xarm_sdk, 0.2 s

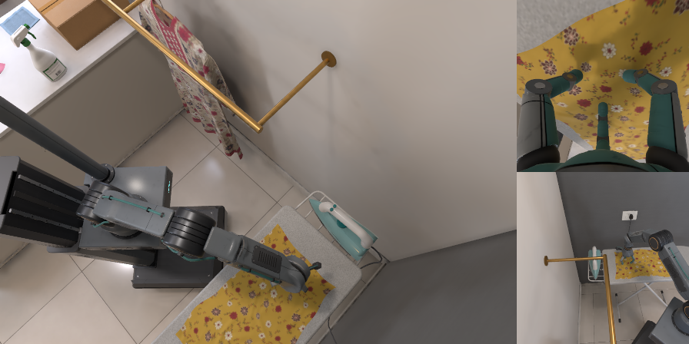R 631 -212 908, 0 0 -100, -18 -98 0, 66, tips 0 -41 147, 35 21 147, -35 21 147. Camera 603 -252 2085, -6 35 -94, 100 -1 -7
arm.set_servo_cartesian([630.8, -212.1, 907.6, -179.9, 0.2, -10.4])
arm.set_gripper_position(397)
arm.move_thumb(0.0, -41.5, 146.7)
arm.move_index(35.5, 20.7, 146.7)
arm.move_middle(-35.5, 20.7, 146.7)

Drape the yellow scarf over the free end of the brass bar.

arm.set_servo_cartesian([630.4, -211.4, 901.6, -179.9, 0.2, -10.4])
arm.set_gripper_position(400)
arm.move_thumb(0.0, -41.3, 147.0)
arm.move_index(36.1, 21.0, 147.1)
arm.move_middle(-36.1, 20.9, 147.1)
